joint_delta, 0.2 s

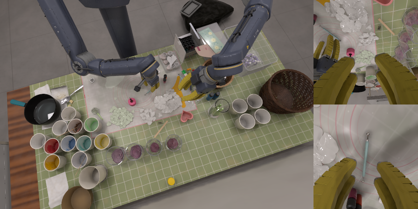R joints 43 -9 -71 88 92 -137 3, 416 188 52, -1 0 -100, -77 -64 1, 31. L joints 70 66 -72 105 127 -85 -22, 550 341 258, 8 -47 -88, 99 16 0, 31. Camera 795 225 931, -29 -1 -96, 5 100 -3

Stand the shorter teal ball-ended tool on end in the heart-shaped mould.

R503499493497488517486499 L500500500500500501499499
